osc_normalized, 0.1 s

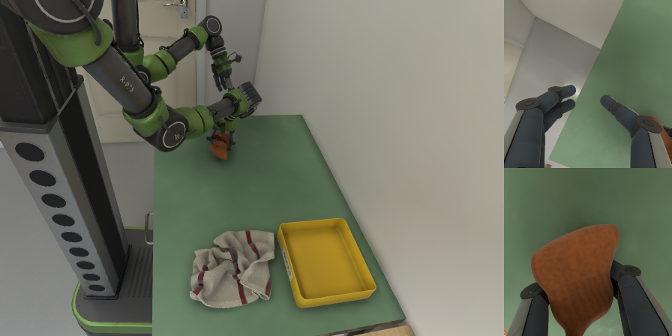R 347 177 886, 2 4 -100, 100 -4 2, 12, tips 0 -21 146, 12 8 147, -12 7 147. L 347 402 982, 17 12 -98, 50 -86 -2, 36, tips 0 27 145, 12 -26 147, -12 -26 146. Base. Camera 334 -711 1664, 11 71 -70, 99 -3 12

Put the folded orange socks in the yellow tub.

[0.002, -0.007, 0.087, 0.056, -0.033, -0.040, 1.00, 0.000, 0.000, 0.000, 0.000, -0.007, 0.001, 0.000, 0.000, 0.000, 0.000, 0.000, 0.000, 0.000, 0.000, 0.000, 0.43, 0.000, 0.000, 0.000, 0.000, 0.000, 0.000, 0.000, 0.000, 0.000, 0.000, 0.000, 0.000]
